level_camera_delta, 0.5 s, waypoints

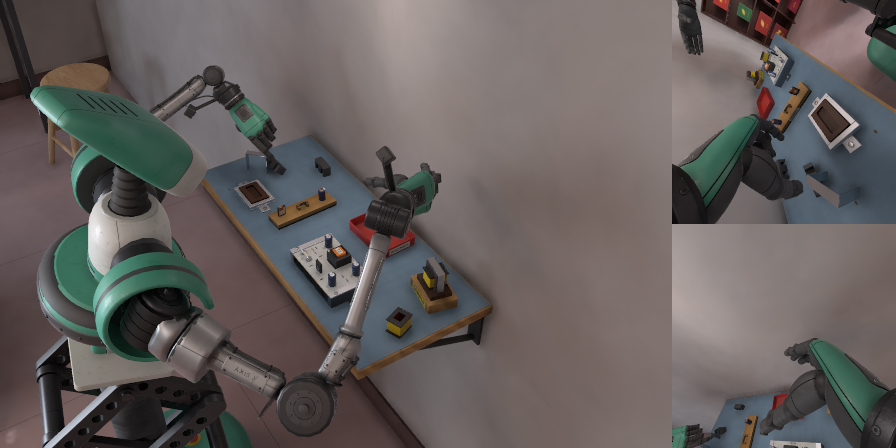R 106 868 1174, -33 39 86, 94 3 35, 96, tips 15 -12 123, 21 106 124, 4 106 125, -13 107 122, -28 104 102. L -201 1103 1611, 35 91 23, -52 -1 85, 46, tips 15 -5 125, 15 -89 126, 6 -44 74, -10 -40 66, -21 -39 59. Base. Camera 1205, -1 64 77, 100 1 0

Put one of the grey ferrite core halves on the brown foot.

R500500500 L512517541494495510501t500500500i500499500m500500500r500500500l500500500 B500500500
